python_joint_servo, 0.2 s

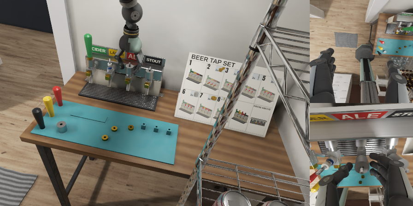R joints 93 31 -130 57 -58 23 -151, 647 -364 180, -1 0 -100, 4 -100 0, 42, tips 0 -31 145, 23 28 147, 0 29 147, -23 28 147. L joints 142 20 -128 94 -71 47 -114, 537 144 543, 0 0 -100, 0 -100 0, 126, tips 0 76 145, 23 -74 147, 0 -74 147, -23 -74 147. Torso joints 907. Base. Camera -111 -552 671, 75 5 -66, 17 -98 12
right.servo_j([1.629, 0.533, -2.266, 0.993, -1.016, 0.393, -2.627])
right.gripper.move(0.042)
right.move_thumb(0.000, -0.031, 0.145)
right.move_index(0.023, 0.028, 0.147)
right.move_middle(0.000, 0.029, 0.147)
right.move_ring(-0.023, 0.028, 0.147)
left.servo_j([2.485, 0.341, -2.231, 1.647, -1.240, 0.819, -1.989])
left.gripper.move(0.126)
left.move_thumb(0.000, 0.076, 0.145)
left.move_index(0.023, -0.074, 0.147)
left.move_middle(0.000, -0.074, 0.147)
left.move_ring(-0.023, -0.074, 0.147)
torso.move(0.907)
base.move(0.000, 0.000, 0.000)

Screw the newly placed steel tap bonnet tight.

right.servo_j([1.627, 0.533, -2.267, 0.990, -1.017, 0.397, -2.627])
right.gripper.move(0.040)
right.move_thumb(0.000, -0.030, 0.145)
right.move_index(0.023, 0.026, 0.147)
right.move_middle(0.000, 0.027, 0.147)
right.move_ring(-0.023, 0.026, 0.147)
